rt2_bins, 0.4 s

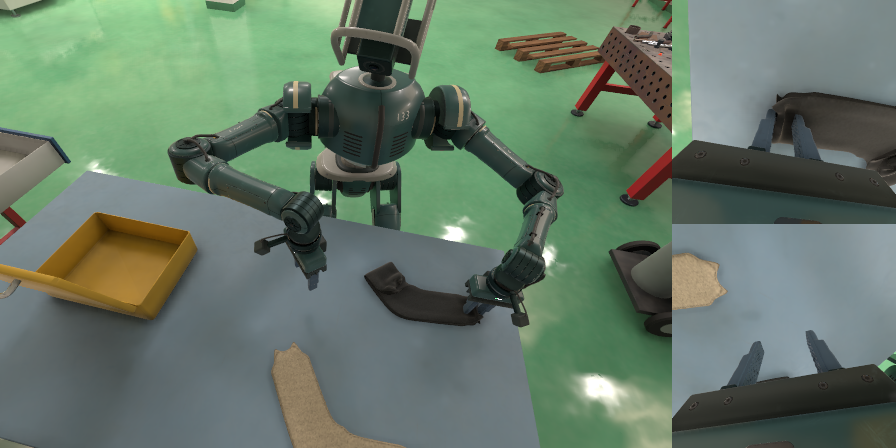R 461 -196 112, 0 1 -100, -90 -44 0, 60. L 522 230 14, -1 -9 -100, -19 -98 9, 25. Base. Camera 843 -185 735, -65 9 -76, 7 100 6

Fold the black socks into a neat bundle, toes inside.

0 128 128 128 128 128 128 116 127 122 128 129 128 128 230 128 128 128
